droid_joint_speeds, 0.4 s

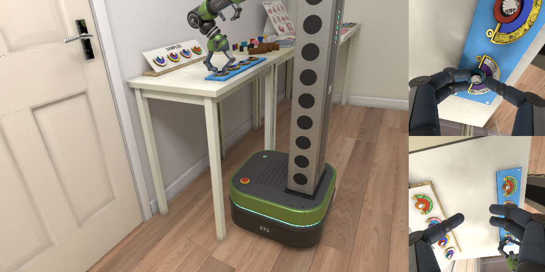R joints -18 -24 123 -17 -62 -153, 363 -158 1003, 0 0 -100, -100 9 0, 40, tips 0 -29 129, 12 28 130, -12 28 131. L joints -9 -17 87 16 -107 24, 242 163 823, 0 -1 -100, -96 -26 1, 22, tips 0 20 129, 12 -19 131, -12 -19 130. Torso joints 828. Base. Camera -368 1168 1087, 53 -73 -44, -83 -55 -9

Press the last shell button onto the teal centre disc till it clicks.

[0.00, 0.00, 0.00, 0.00, 0.00, 0.00, 0.69, 0.000, 0.000, 0.000, 0.000, 0.000, 0.000, 0.000, 0.000, 0.000, 0.01, -0.02, 0.05, 0.00, -0.03, 0.00, 0.69, 0.000, 0.015, 0.000, 0.000, -0.015, 0.000, 0.000, -0.016, 0.000, 0.000, 0.000, 0.000, 0.000]
